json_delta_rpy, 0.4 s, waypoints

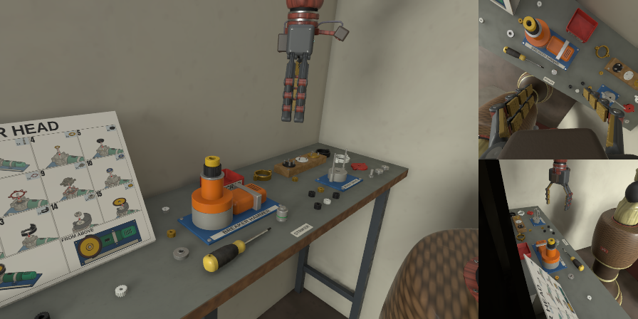R 458 -236 274, -1 0 -100, 32 -95 0, 110. Camera 212 401 411, 49 -80 -36, -85 -53 3

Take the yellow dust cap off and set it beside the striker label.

{"arm": {"position": {"x": 67.2, "y": 68.5, "z": -26.0}, "rotation": {"roll": 0.3, "pitch": -0.6, "yaw": 27.9}, "grip": 0.41}}
